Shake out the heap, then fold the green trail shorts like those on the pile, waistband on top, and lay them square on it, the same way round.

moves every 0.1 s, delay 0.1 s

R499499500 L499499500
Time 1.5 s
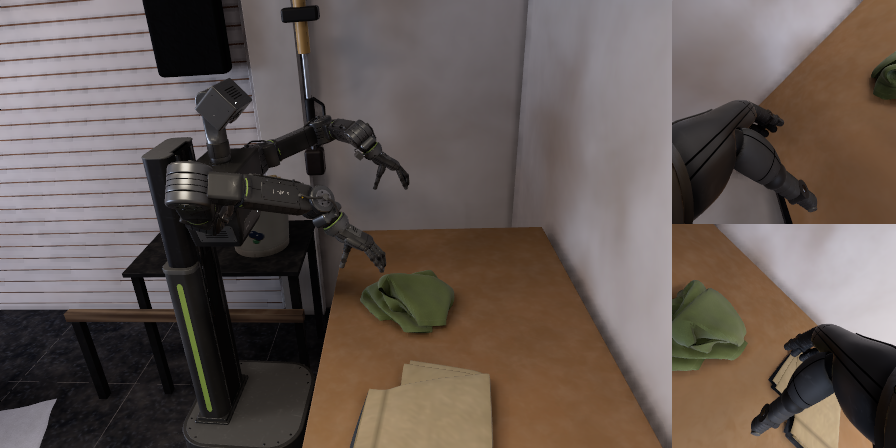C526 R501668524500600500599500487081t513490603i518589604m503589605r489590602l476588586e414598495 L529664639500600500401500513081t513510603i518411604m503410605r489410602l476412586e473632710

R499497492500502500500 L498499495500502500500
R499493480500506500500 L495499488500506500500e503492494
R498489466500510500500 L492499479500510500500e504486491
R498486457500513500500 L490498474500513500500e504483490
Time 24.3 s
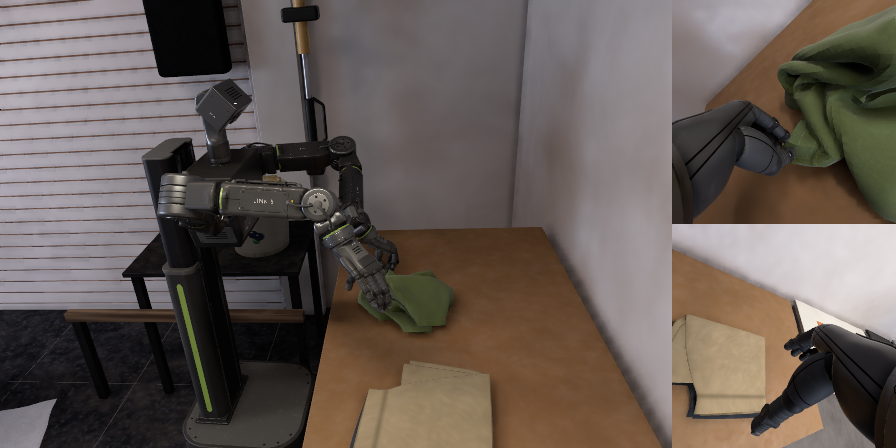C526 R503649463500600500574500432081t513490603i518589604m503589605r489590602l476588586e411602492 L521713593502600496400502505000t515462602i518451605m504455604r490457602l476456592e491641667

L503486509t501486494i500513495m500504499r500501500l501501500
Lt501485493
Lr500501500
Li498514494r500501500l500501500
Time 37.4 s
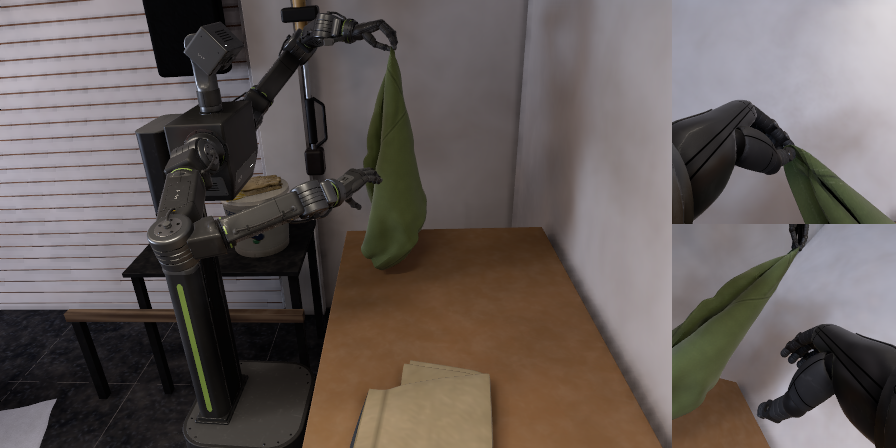C526 R506627540548571552548429551060t513503605i518576605m503576605r490576602l477578590e405624483 L531553613565571473435571528000t514461602i516452606m504457604r490459602l477458592e461558701

hold
R499500500499499500500 L497498501500504500500
R500501499 L497498501500508500500
R500503499 L497499501500512500500
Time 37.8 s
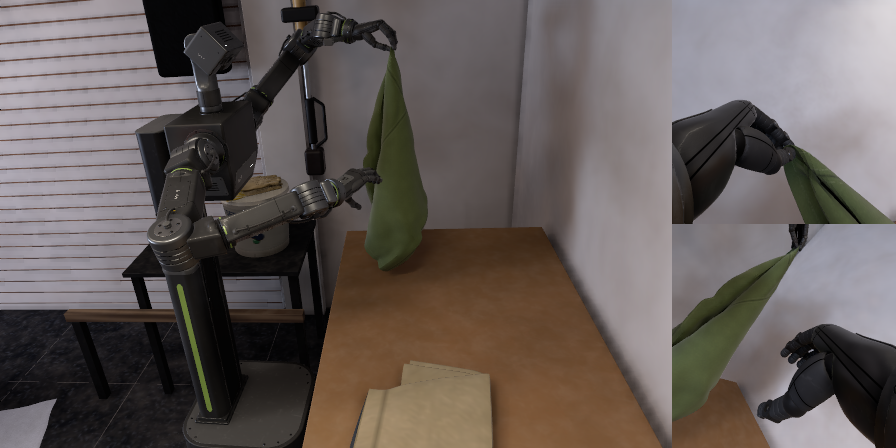C526 R506627540548571552548429552060t513503605i518576605m503576605r490576602l477578590e405624483 L531553613565571472435571528000t514462602i516452606m504457604r490459602l477458592e461558701

R500504499500499500500 L497499502500514500500
R500504499 L496499502500515500500
R500504498500499500500 L495498502500516500500
R500504498500499500500 L495499501501517500500
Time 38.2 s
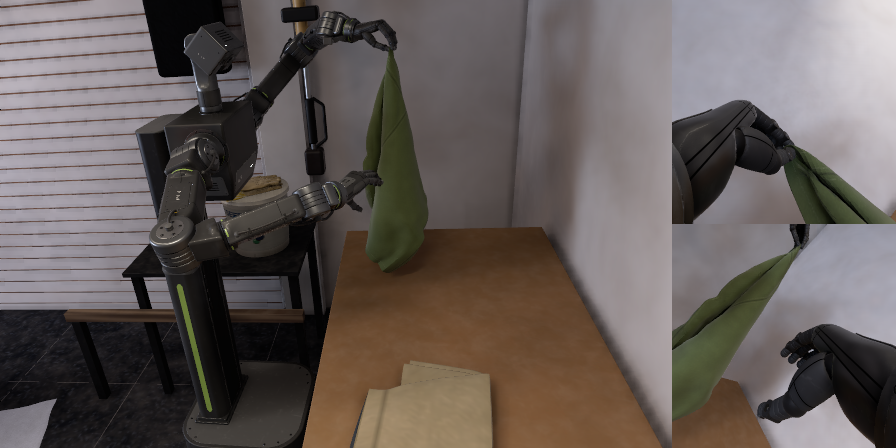C526 R506629540547571553548429552060t513503605i518576605m503576605r490576602l477578590e406625483 L530553612560571463440570538000t514462602i516452606m504457604r490459602l477458592e461561704

R500505498 L495499501501518500500
R501505498500499500500 L496498501500519501500
R501505498500498500500 L496499501500520501500
R501505498 L496498501500520500500
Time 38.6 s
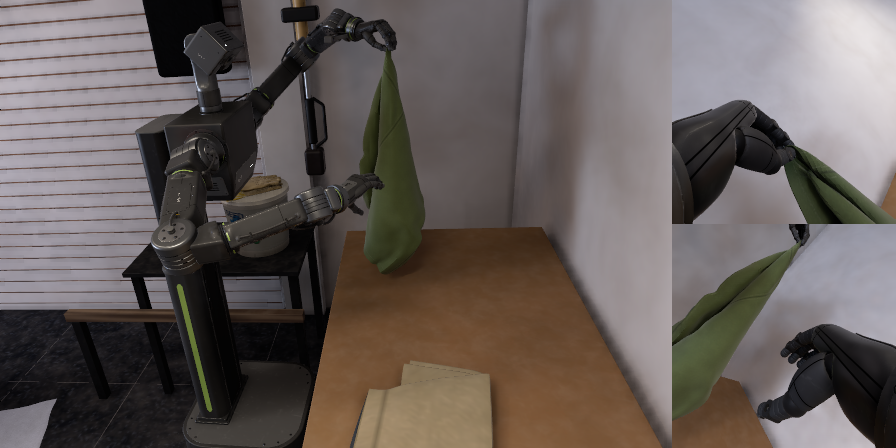C526 R507630539546571553547429553060t513503605i518576605m503576605r490576602l477578590e406627484 L528553612551572453449569551000t514462602i516452606m504457604r490459602l477458592e462565707

R501506497 L496499501500520500500
R501506497500499499500 L496499500500520500500e516519495
R501506497 L495499500500521500500e517519492
R501506497499498500500 L495499500500521500500
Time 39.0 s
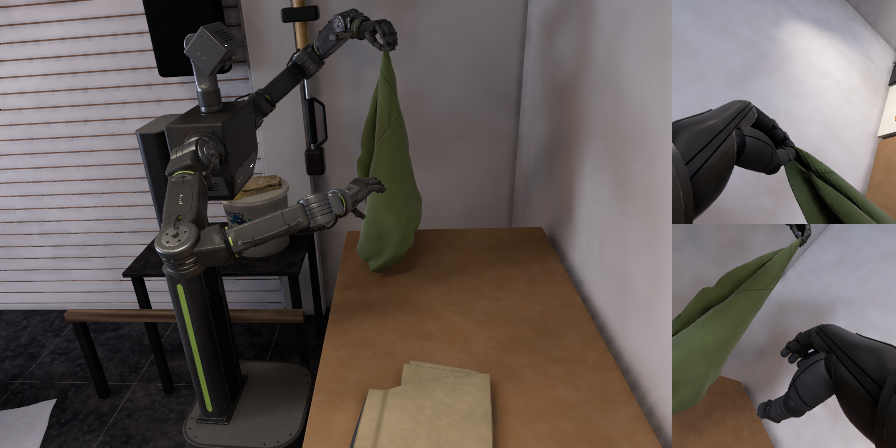C526 R508633538546571554546429554060t513503605i518576605m503576605r490576602l477578590e407629485 L527553612538573443461569562000t514462602i516452606m504457604r490459602l477458592e467572707

R500506498 L495498500500521500500
R500505498499498500500 L496499500501521500500
R501505498 L496499499501520500500
R501505497500499500500 L495499499500520500500
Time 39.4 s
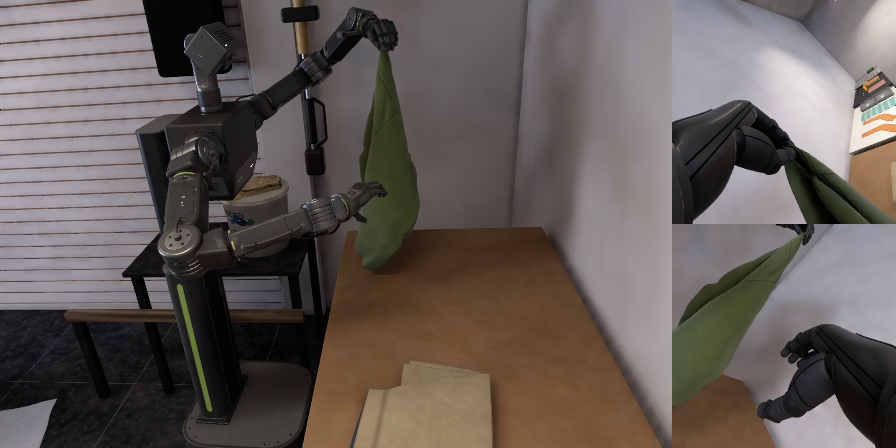C526 R508635537545571554545430555060t513503605i518576605m503576605r490576602l477578590e408631485 L526553611522573436477568570000t514462602i516452606m504457604r490459602l477458592e473578703

R501505498500499500500 L495499500500519500500
R500505498500499500500 L496499500500518501500
R500505498 L496499500500517501500
R500504498500499500500 L496499499500516500500
